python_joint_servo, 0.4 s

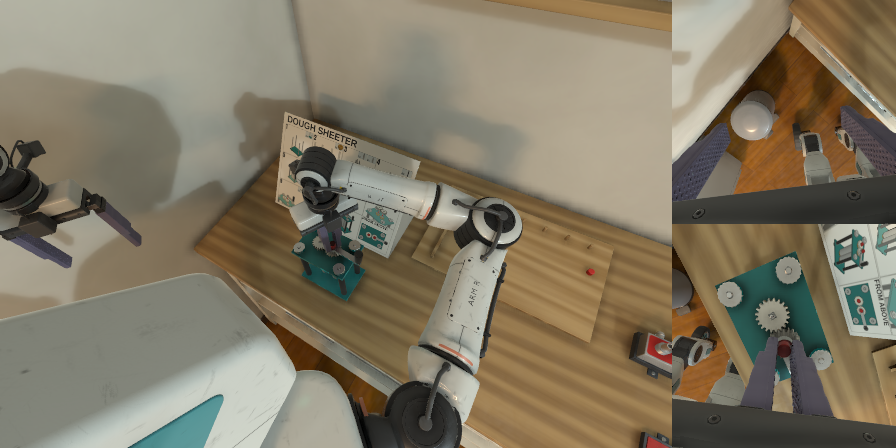R joints 94 49 -79 105 -84 102 47, 444 -223 202, 1 0 -100, 18 -98 0, 15. L joints 131 31 -115 73 123 -99 37, 508 223 348, 0 0 -100, 0 -100 0, 128. Torso joints 389. Base. Camera 44 -180 890, 54 -8 -84, -30 -95 -10
right.servo_j([1.643, 0.848, -1.385, 1.838, -1.464, 1.783, 0.824])
right.gripper.move(0.015)
left.servo_j([2.288, 0.541, -2.003, 1.269, 2.151, -1.731, 0.641])
left.gripper.move(0.128)
torso.move(0.389)
base.move(0.000, 0.000, 0.000)

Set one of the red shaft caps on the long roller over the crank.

right.servo_j([1.643, 0.848, -1.386, 1.836, -1.463, 1.785, 0.824])
right.gripper.move(0.030)
